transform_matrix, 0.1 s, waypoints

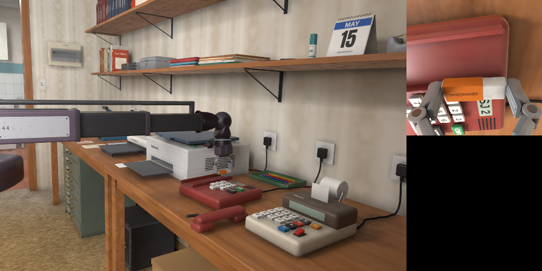R 739 516 72, 7 -7 -99, 69 73 0, 61. Camera 886 -698 392, -18 97 -15, 98 19 3
matrix: -0.724 0.686 0.071 0.739 0.682 0.728 -0.072 0.516 -0.101 -0.003 -0.995 0.072; gripper: 0.061

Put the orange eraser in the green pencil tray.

matrix: -0.721 0.690 0.064 0.752 0.686 0.724 -0.069 0.531 -0.094 -0.006 -0.996 0.071; gripper: 0.051
